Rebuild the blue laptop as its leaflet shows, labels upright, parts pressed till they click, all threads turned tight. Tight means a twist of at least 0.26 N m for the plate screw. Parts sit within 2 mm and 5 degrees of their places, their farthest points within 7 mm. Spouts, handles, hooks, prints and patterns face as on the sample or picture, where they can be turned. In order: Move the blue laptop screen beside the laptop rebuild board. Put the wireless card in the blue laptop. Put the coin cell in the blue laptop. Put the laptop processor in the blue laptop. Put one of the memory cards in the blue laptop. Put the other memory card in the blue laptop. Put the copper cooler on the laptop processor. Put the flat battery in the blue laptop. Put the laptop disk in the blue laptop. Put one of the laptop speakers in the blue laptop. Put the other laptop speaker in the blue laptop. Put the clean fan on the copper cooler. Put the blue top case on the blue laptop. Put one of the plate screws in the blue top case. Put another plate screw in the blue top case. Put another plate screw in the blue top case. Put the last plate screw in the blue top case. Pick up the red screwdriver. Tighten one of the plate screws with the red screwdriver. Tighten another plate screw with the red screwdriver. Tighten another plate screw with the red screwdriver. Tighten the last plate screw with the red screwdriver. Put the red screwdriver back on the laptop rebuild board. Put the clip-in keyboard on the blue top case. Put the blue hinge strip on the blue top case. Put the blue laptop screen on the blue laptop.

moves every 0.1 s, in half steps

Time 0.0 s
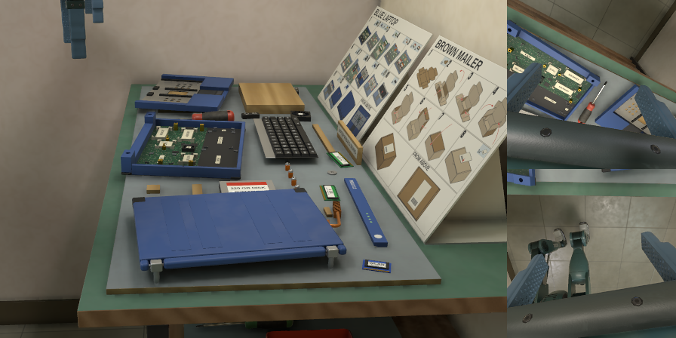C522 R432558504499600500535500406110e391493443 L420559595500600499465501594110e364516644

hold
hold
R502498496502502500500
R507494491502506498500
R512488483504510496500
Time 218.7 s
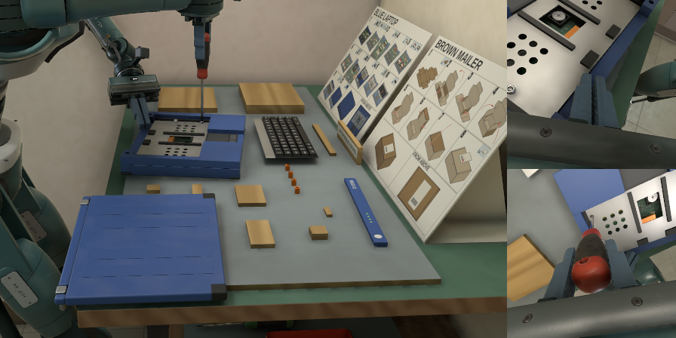C522 R474582610500600500469500405033e478536535 L444618597535556425409502459003e383553689

R500508500500622500500
R502508500500620500500
R500508500500620500500
R500508500500622500500
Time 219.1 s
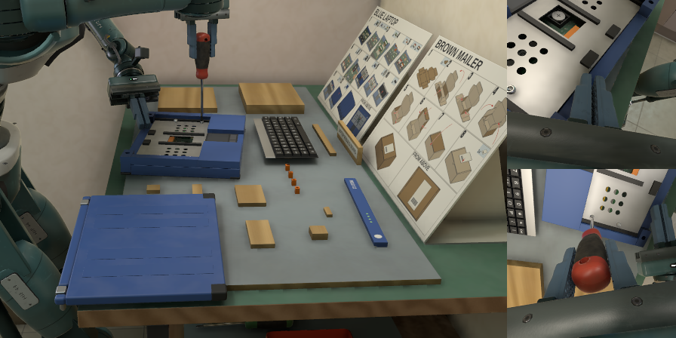C522 R474582610500600500407500464033e478535535 L444618597535556425409502459003e382554689

R500508500500622500500
R500508500500622500500
R500508500500622500500
R500508500500622500500
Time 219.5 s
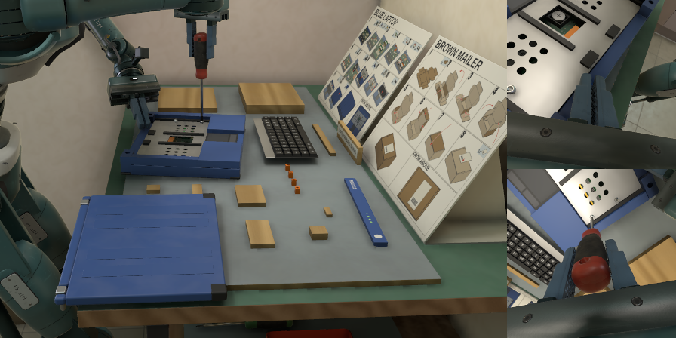C522 R473582609500600499413501550033e478535535 L444618597535556425409502459003e382554689

R500508502500620500500e500508502
R502506502500620500500
R502506502500620500500
R502506502500622500500
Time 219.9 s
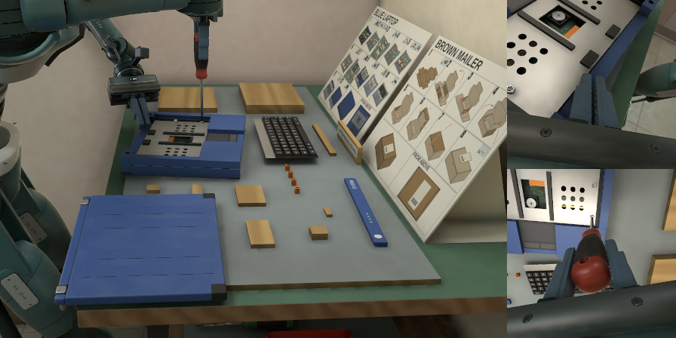C522 R473582610500600499482501598033e478535536 L444618597535556425409502459003e382554689

R502506502500622500500
R502506502500622500500
R502506502500622500500
R502506502500620500500
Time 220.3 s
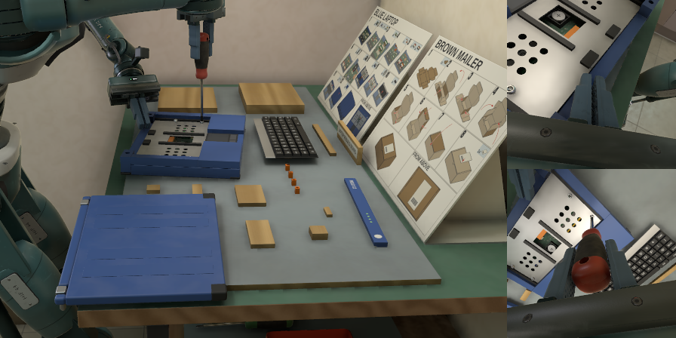C522 R473582610500600499556501583033e478535536 L444618597535556425409502459003e382554689

R502506502500612500500
R502498500500568500500
R502492500500514500500
R502490500500452500500
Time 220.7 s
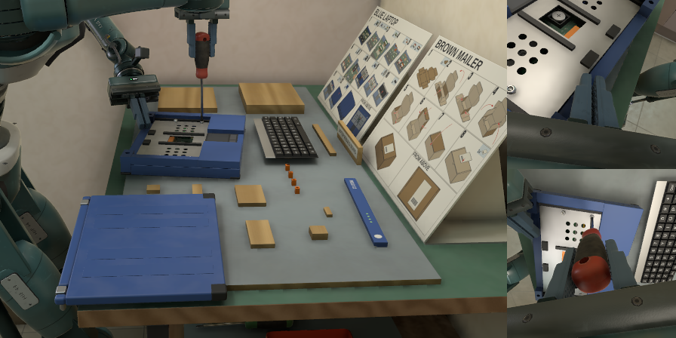C522 R474581610499600500593501536033e478534535 L444618597535556425409502459003e382554689

R500494500498406500500
R498500500498386500500
R500500500500382502500
R500500500500382502500
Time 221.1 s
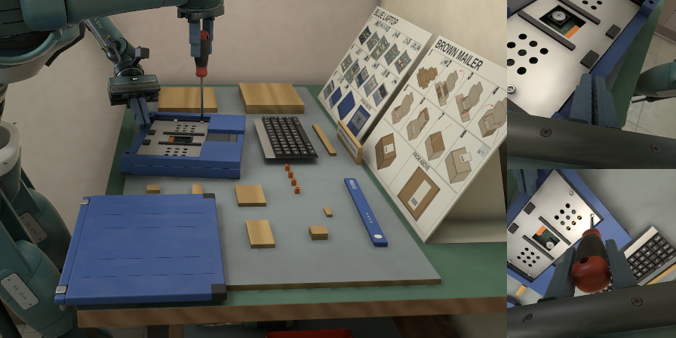C522 R473581610500600499542501591033e478534536 L444618597535556425409502459003e382554689

R500500498500382500500
R500500500500382500500
R502500500500382500500
R502500500500382500500
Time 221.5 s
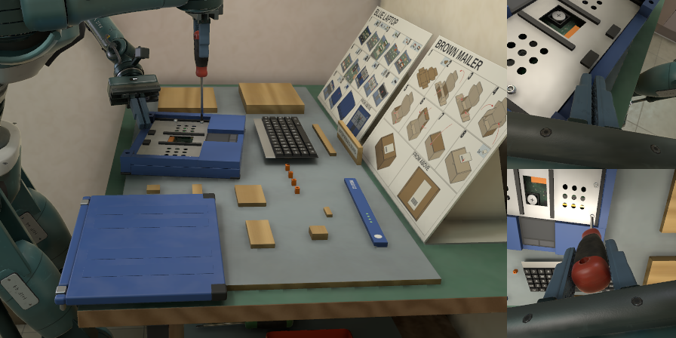C522 R473581610500600499458501591033e478534536 L444618597535556425409502459003e382554689

R502500498500382500500
R502498498500380502500
R502500500498380502500
R502500500498382500500
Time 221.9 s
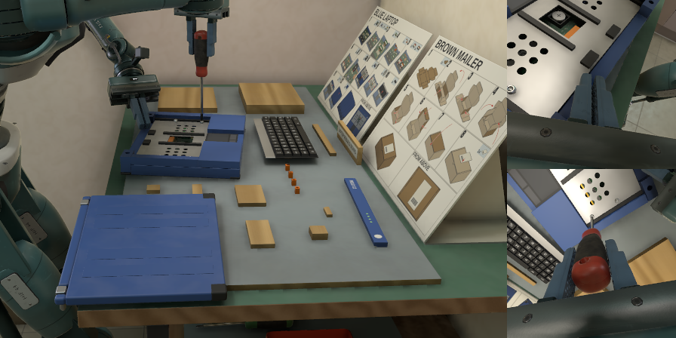C522 R474581609500600499403500525033e478534535 L444618597535556425409502459003e382554689

R502500500500382500500
R504500500500382502500
R504500502500382502500
R502500502500380500500
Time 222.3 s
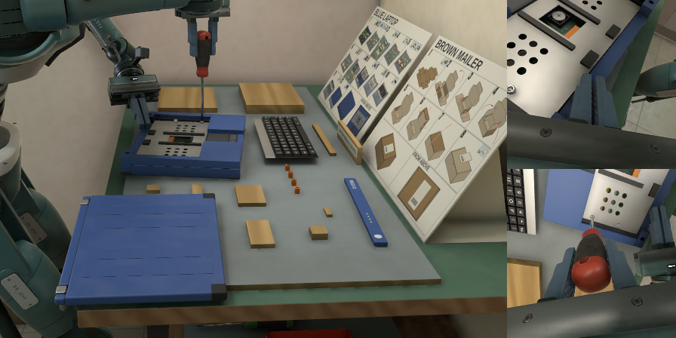C522 R474581609500600499418500442033e478535535 L444618597535556425409502459003e382554689

R500500502500380500500
R500500502500382502500
R502500502500382502500
R502500502500382500500
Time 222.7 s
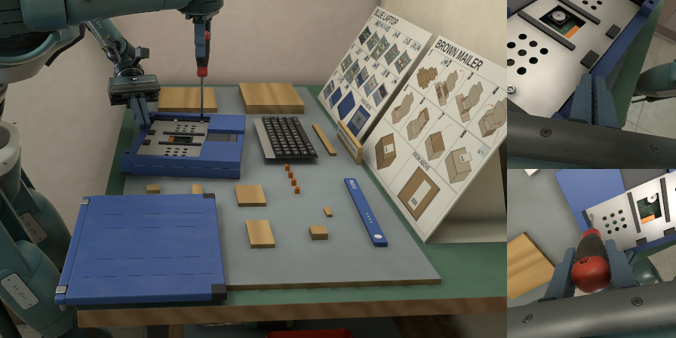C522 R474581610500600500492500400033e478535535 L444618597535556425409502459003e382554689

R500500502500388500500
R500500500498430500500
R500500500498474500500
hold
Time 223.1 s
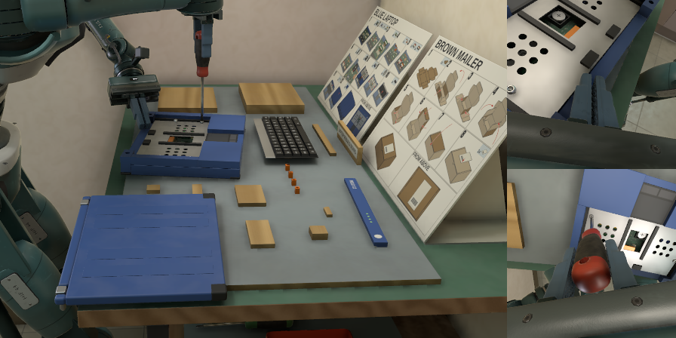C522 R474581610500600500544500410033e478535536 L444618597535556425409502459003e382554689

hold
R500508502
R500514502500506500500
R502510502500548500500
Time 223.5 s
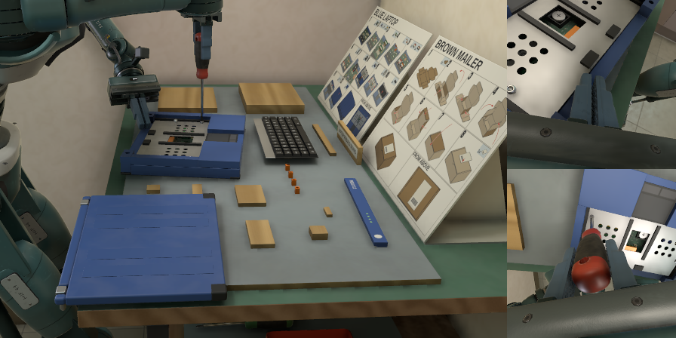C522 R474582610500600500539500408033e478535536 L444618597535556425409502459003e382554689

R502506500500594500500e500508498
R502506500502616500500
R502506498502620500500
R502506498502620502500
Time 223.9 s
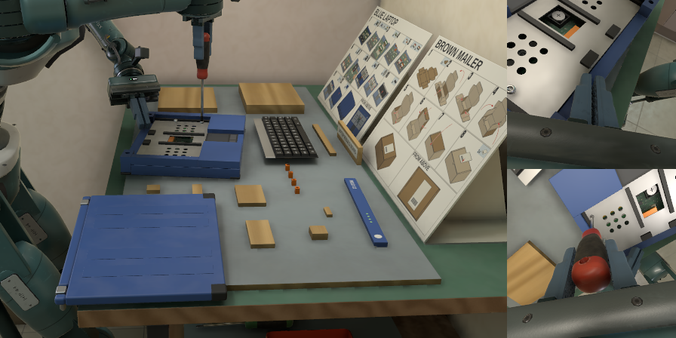C522 R474582610500600500458500409033e478536535 L444618597535556425409502459003e382554689

R502506500500622502500
R502506500500622500500
R500506500500622500500e502510498
R500506498502622500500
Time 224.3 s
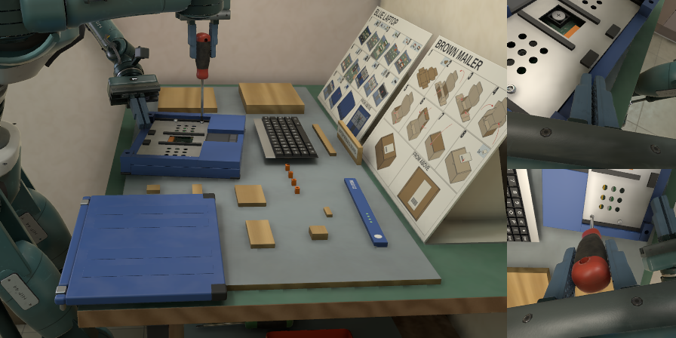C522 R474582610500600500403499475033e478536535 L444618597535557425409502459003e382554689

R500506498502622500500
R500506500500620502500
R500506502500620502500
R500506500500622500500
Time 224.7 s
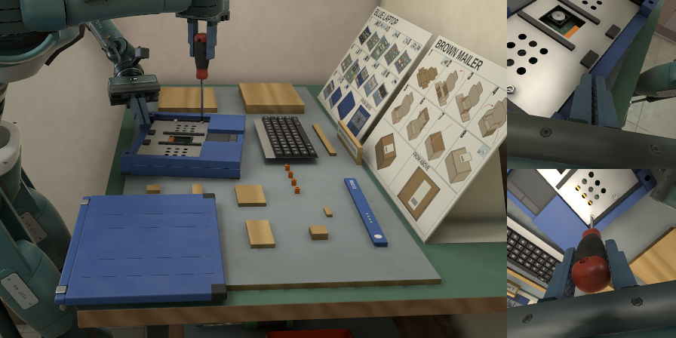C522 R474582609499600500419500558033e478536535 L444618597535556425409502459003e383554689

R500506500500622500500
R500506502500622500500
R500506502500622500500
R500506502502620500500
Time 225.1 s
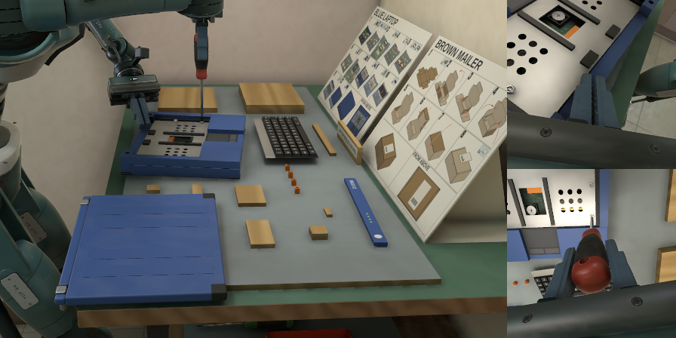C522 R473582609500600500494500600033e478536535 L444618597535556425409502459003e383554689

R500506502502620502500
R502506502502622502500
R502506504500622502500
R502506504500622500500
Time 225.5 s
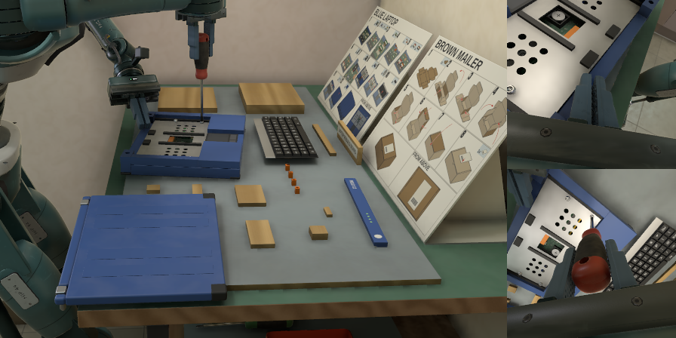C522 R473582610500600500573500568033e478535535 L444618597535556425409502459003e383554689

R502506502500612500500e500508502
R502498502502568500500
R502492500500514500500
R500492500500452500500
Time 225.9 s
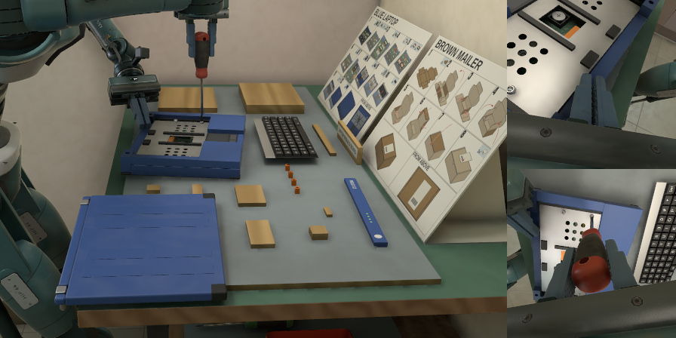C522 R473581610500600500591500541033e478536535 L444618597535556425409501459003e383554689

R500494500500406500500
R500498498500386500500
R502500498500382500500
R502500498500382500500
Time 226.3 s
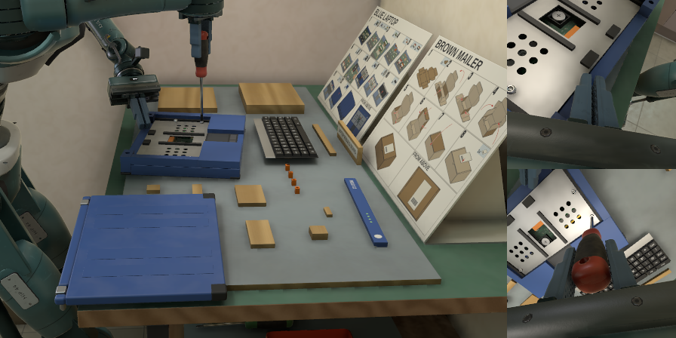C522 R473581610500600501532500595033e478535535 L444618597535556425409502459003e383554689

R502500498500382500500
R502500498500382500500
R502500500500382500500
R504500500500382500500
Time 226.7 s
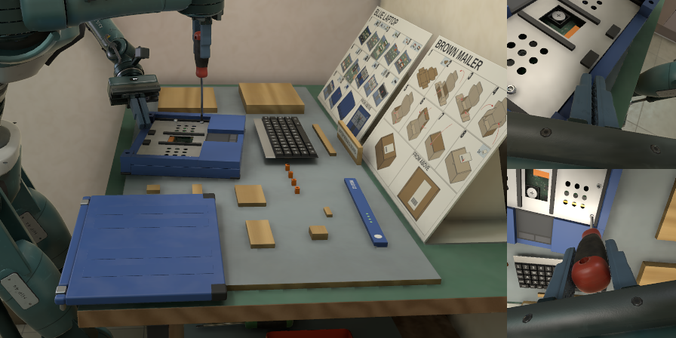C522 R474581609499600501448499585033e479536534 L444618597535556425409502459003e383554689

R502500500500382500500
R502500500500382500500
R504500502500382500500
R504500502500380500500
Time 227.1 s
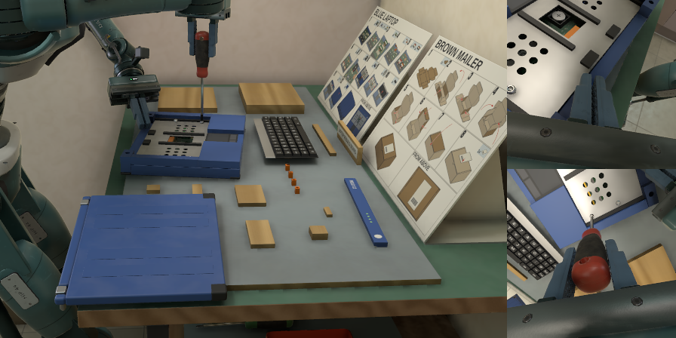C522 R474581609499600500401499515033e478536535 L444618597535556425409502459003e383554689

R502500502500380500500
R502498502500382500500
R502498502500382500500
R500500502500380500500
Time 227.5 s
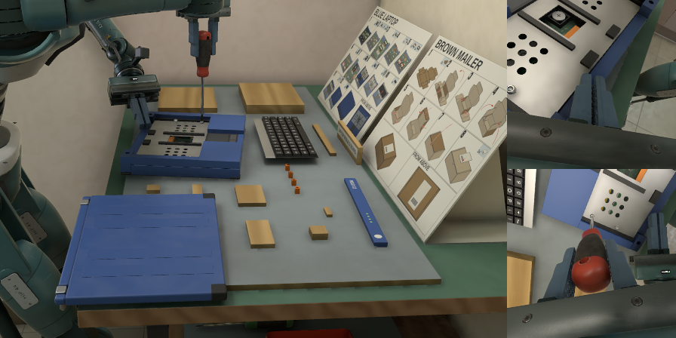C522 R474581610499600500425499434033e478535535 L444618597535556425409502459003e383554689

R500500502500380500500
R500500504500380500500
R500500504500382500500
R500500502500382500500
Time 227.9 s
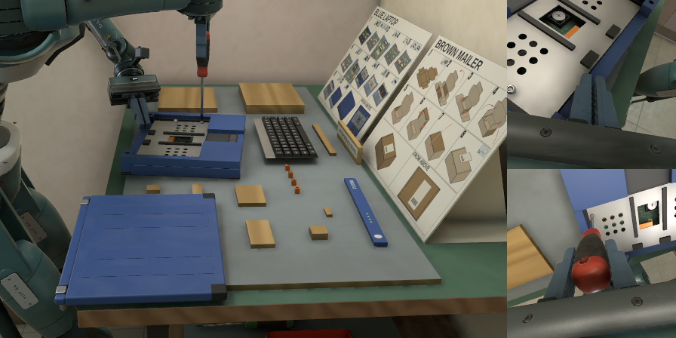C522 R474581610500600500503500400033e478535536 L444618597535556425409502459003e383554689

R500500502500390500500
R500500500500430500500
R500500500500474500500
hold
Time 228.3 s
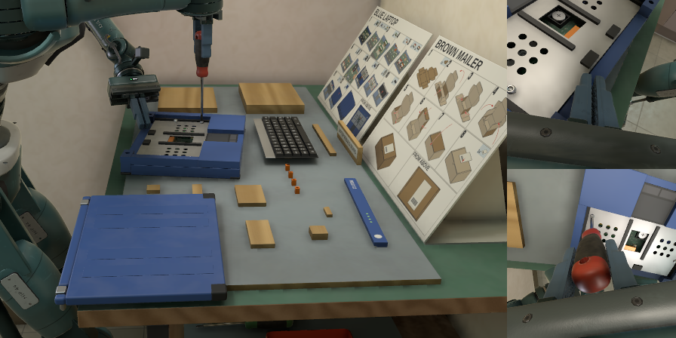C522 R474581610500600500544500410033e478535536 L444618597535556425409502459003e383554689

hold
R502508500500500500500
R502514500500508500500
R502510500500548500500
R502506500500592500500e500510500
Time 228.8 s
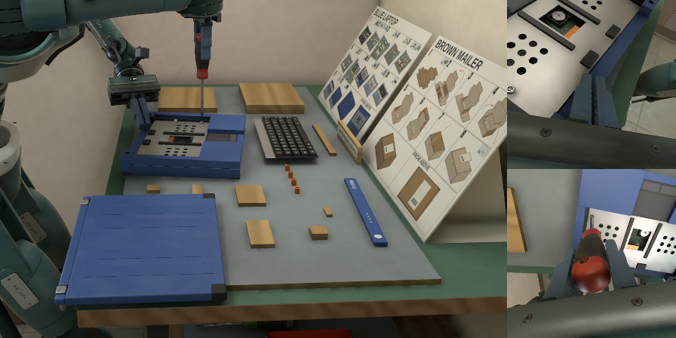C522 R474582610500600500531500405033e478536536 L444618597535556425409502459003e383554689

R502506500500616500500
R502506500500622500500
R502506498500620500500
R500506498500620500500
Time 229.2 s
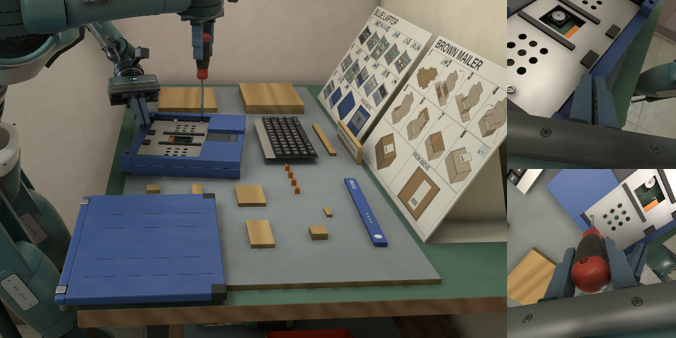C522 R474582610500600500448499414033e478537536 L444618597535556425409502459003e382554689

R500506498500620500500
R500506500500622500500
R500508500500622500500
R500508500500622500500e502512496
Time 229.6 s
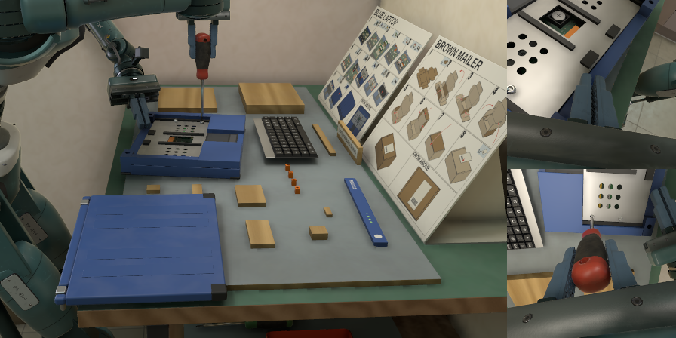C522 R474582609500600500401500485033e478536535 L444618597535556425409502459003e382554689

R500508500500620500500 Le504500498
R500508500500622500500
R500508500500622500500
R500508500500620500500
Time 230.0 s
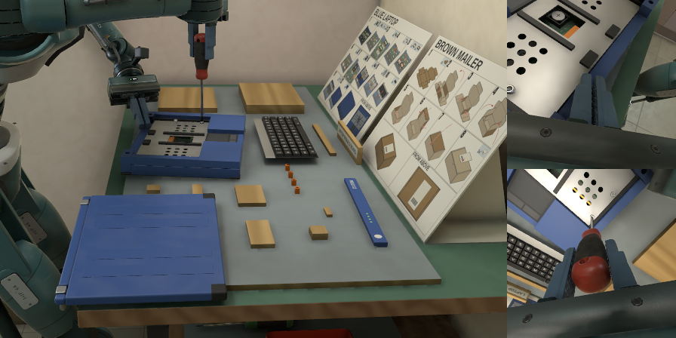C522 R474582609500600500426500567033e478538535 L444618597535556425409502459003e382554689

R500508502500622500500
R500508502500622500500
R500508502500620500500
R502508502500620500500
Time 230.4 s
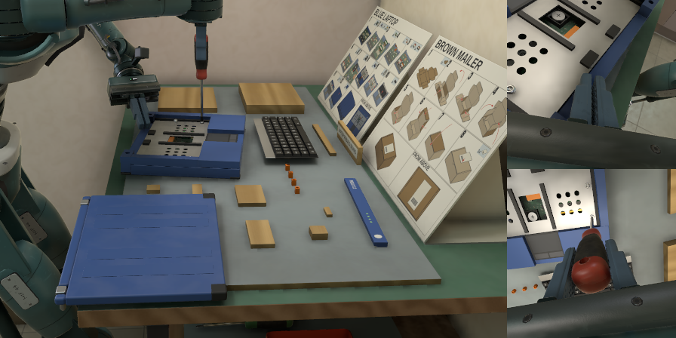C522 R473582610500600500504500600033e478538535 L444618597535556425409502459003e382554689

R502508502500622500500
R502508502500622500500
R502508502500620500500
R502506502500612500500
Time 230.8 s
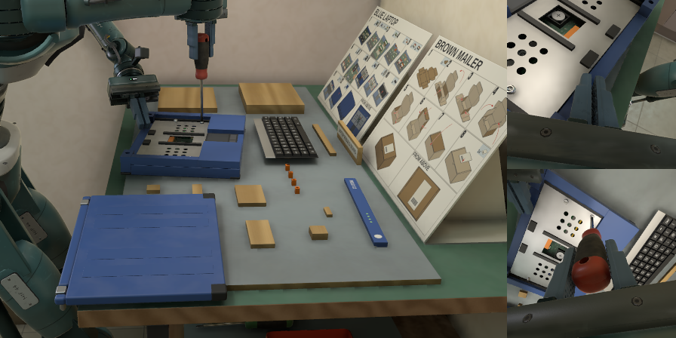C522 R473582610500600500580500560033e478538536 L444618597535556425409502459003e382554689

R502500502500570500500
R502492500500514500500
R500492500500456500500
R500494498500414500500
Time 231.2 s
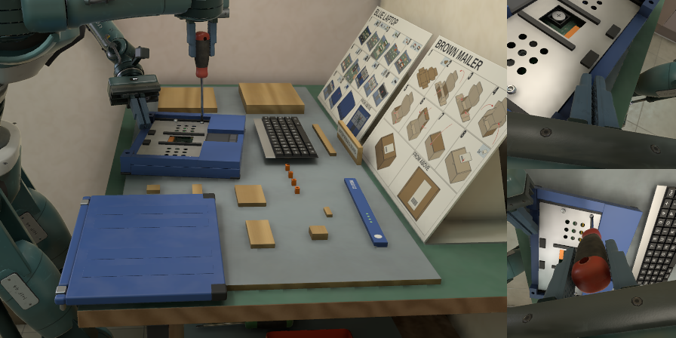C522 R473581610500600500588500547033e478537536 L444618597535556425409502459003e382554689

R500500498500394500500
R502500500500390500500
R500500500500390500500
R500500498500390500500
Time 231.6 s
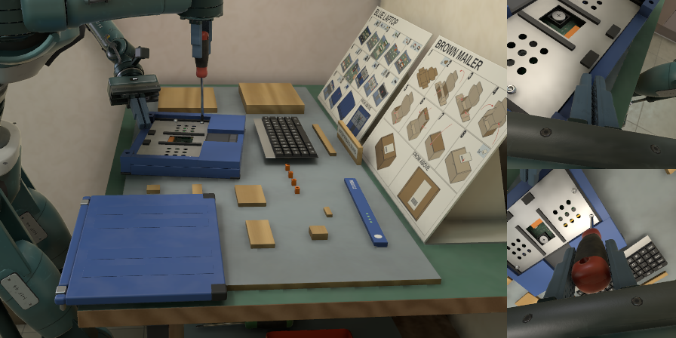C522 R473581610500600500528500596033e478537535 L444618597535556425409502459003e382554689

R502500498500390500500
R502500500500390500500
R502500500500392500500
R502500500500390500500
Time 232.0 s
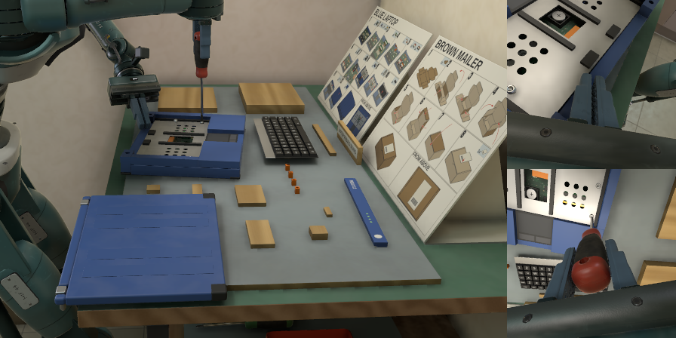C522 R473581609500600500451500587033e478537535 L444618597535556425409502459003e382554689

R502498500500390500500
R502498500500390500500
R504500500500390500500
R504500500500390500500
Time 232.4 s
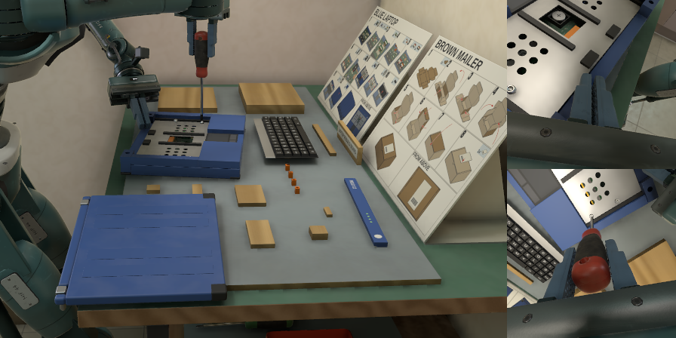C522 R474581609499600500403499523033e478536535 L444618597535556425409502459003e382554689

R502500500500392500500
R502500502500398500500
R502500502500434500500
hold
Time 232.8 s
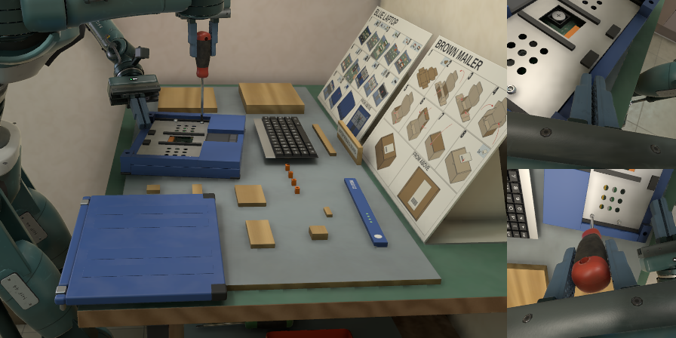C522 R474581610499600500410499457033e478536535 L444618597535556425409502459003e382554689

R500500500500496500500
hold
hold
R502506500
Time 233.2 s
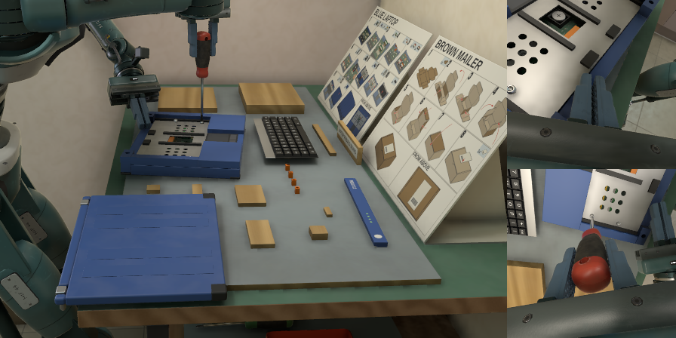C522 R474581609499600500410500456033e478536535 L444618597535556425409502459003e382554689

R502512500500508500500
R500510498500544500500
R500506498500586500500
R500506500500608500500e500510500
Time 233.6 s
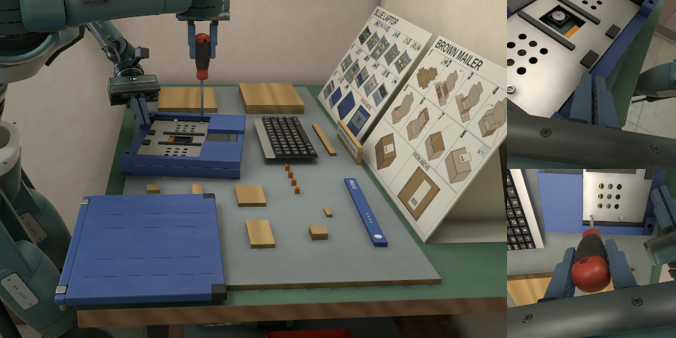C522 R474582609500600500401500485033e479537535 L444618597535556425409502459003e382554689

R500506500500612500500
R498506500500612500500
R498506500500614500500
R500506502500612500500
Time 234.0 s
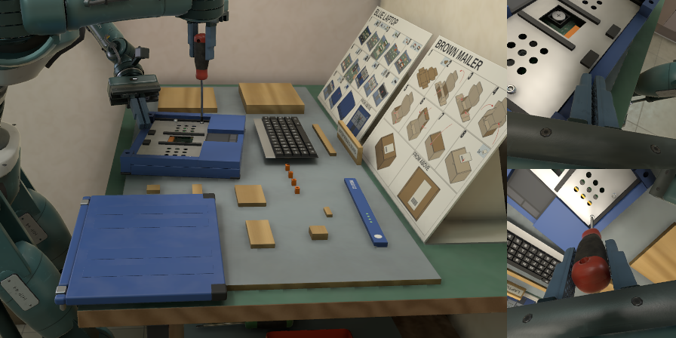C522 R474582609500600500422500562033e479538535 L444618597535556425409502459003e382554689

R500506502498612500500
R500506502498612500500
R500506502500606500500
R500506500500568500500
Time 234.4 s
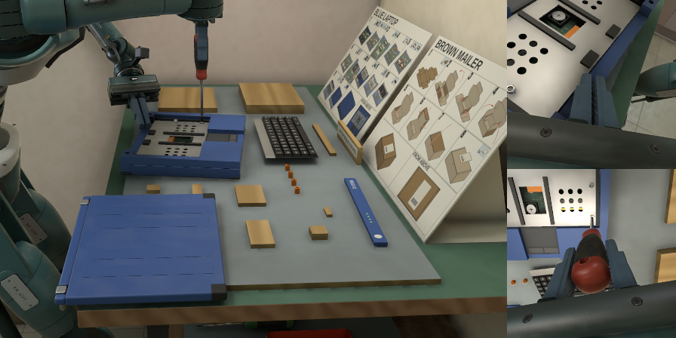C522 R473582609500600500490500599033e478537535 L444618597535556425409502459003e382554689

hold
hold
hold
R502506500500508500500
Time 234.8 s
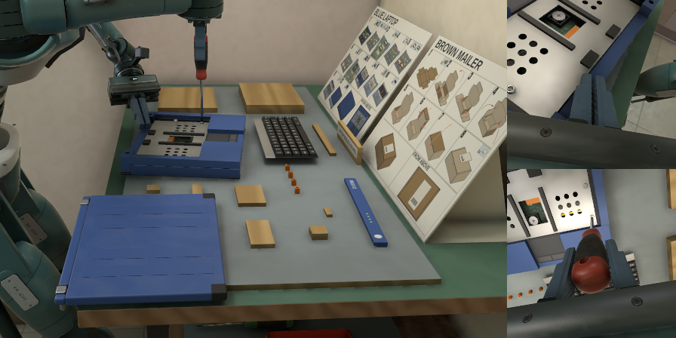C522 R473582609500600500500500600033e478537535 L444618597535556425409502459003e382554689

R502506500500510500500
hold
hold
R502506500498508500500
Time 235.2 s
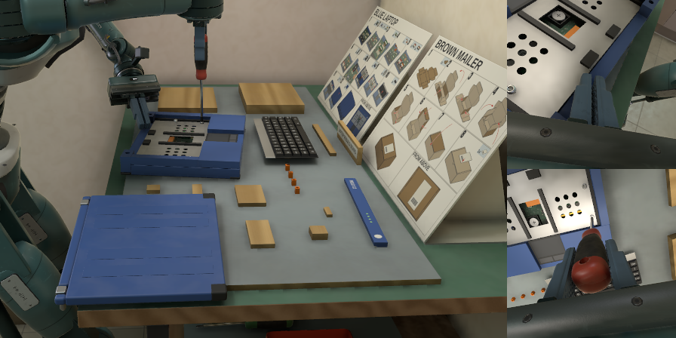C522 R473582609500600500503500600033e478537535 L444618597535556425409502459003e382554689

R502506500498510500500
R502506500
R502506500500506500500
hold
hold
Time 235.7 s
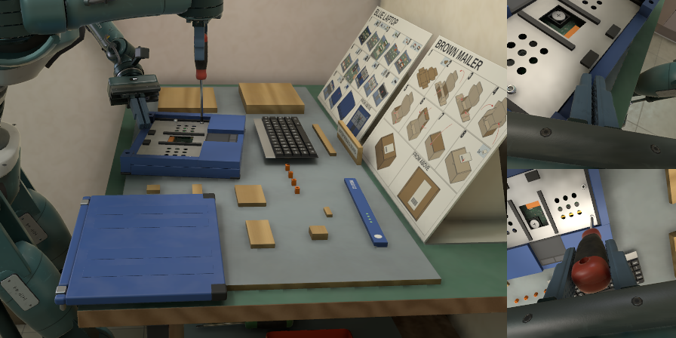C522 R473582609500600500506500600033e478537535 L444618597535556425409502459003e382554689

R502506500498506500500
R502506500498510500500
hold
hold
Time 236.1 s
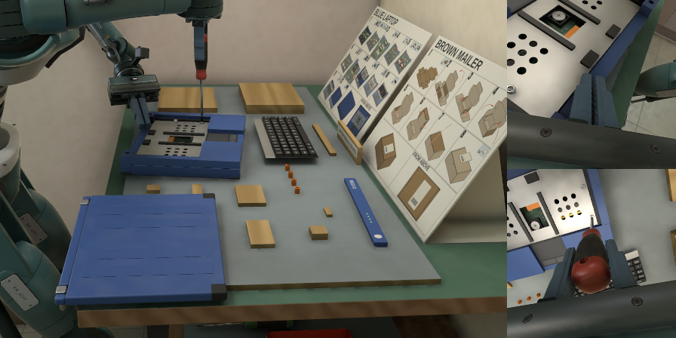C522 R473582610500600500509500600033e478537535 L444618597535556425409502459003e382554689

R502506500500508500500
R502506500500510500500
hold
hold
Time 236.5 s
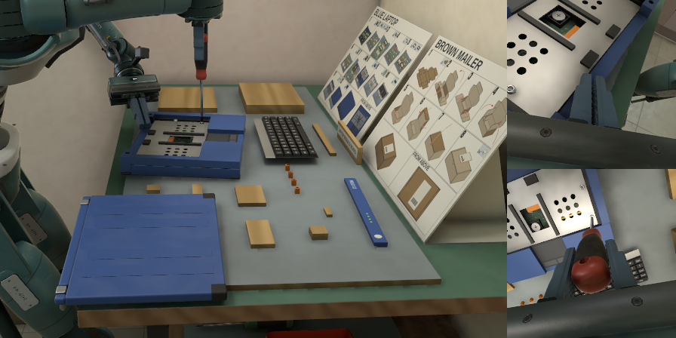C522 R473582610500600500511500599033e478537535 L444618597535556425409502459003e382554689

R502504500500496500500
R502502500500486500500
R502494500
R502486500498494500500
